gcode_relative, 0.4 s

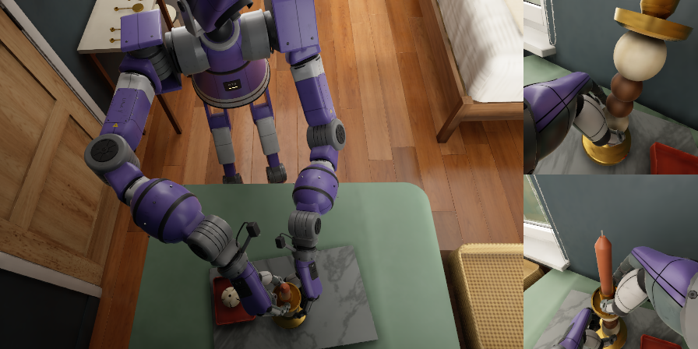R 691 16 1036, 3 56 -83, 100 -6 0, 14, tips 15 27 124, 15 68 126, 6 43 74, -10 40 66. L 691 25 863, 34 -63 -70, -88 -47 -1, 29, tips 17 -16 124, 16 -76 125, 6 -45 63, -10 -43 55. Base. Camera 813 16 1828, -48 1 -88, 19 98 -9

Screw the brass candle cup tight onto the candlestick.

T1 G91 G1 X1.5 Y0.5 Z1.0 A0.0 B0.0 C10.4 S0.0
T1 M100 (thumb) 0.9 8.7 -2.7
T1 M100 (index) 2.0 -11.2 -3.0
T1 M100 (middle) 0.1 -0.1 -3.2
T1 M100 (ring) 0.0 0.5 -3.1
T2 G91 G1 X0.0 Y0.0 Z0.0 A0.0 B0.0 C0.0 S13.6
